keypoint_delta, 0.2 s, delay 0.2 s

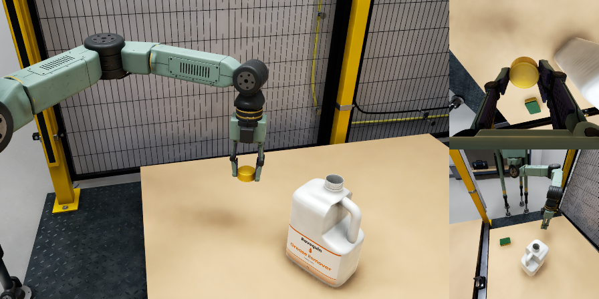R 56 553 826, -1 100 -6, 99 0 -15, 45. Camera 953, 0 51 86, 100 0 0

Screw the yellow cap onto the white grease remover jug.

R580449463527500470492499526
